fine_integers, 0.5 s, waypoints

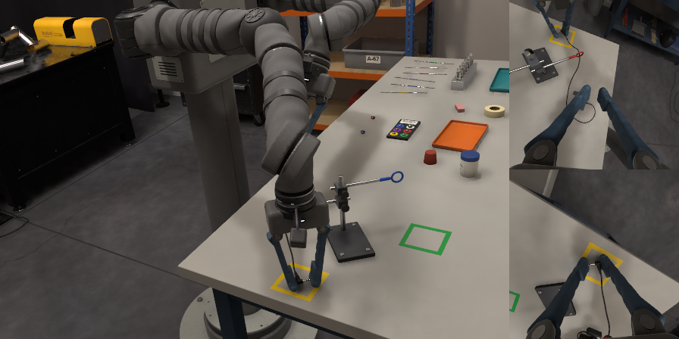R 610 -484 15, 0 0 -100, -72 -69 0, 23. L 457 -270 151, -8 -59 -81, -98 -11 18, 16. Camera 1012 -1060 617, -56 68 -47, 80 58 -12
60995,-48352,1456,-28880,12319,-3,2280,45679,-26950,15147,19677,-16563,4530,1556

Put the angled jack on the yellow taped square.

60989,-48288,1337,-28870,12320,12,4594,45697,-26934,15150,19680,-16564,4535,1556
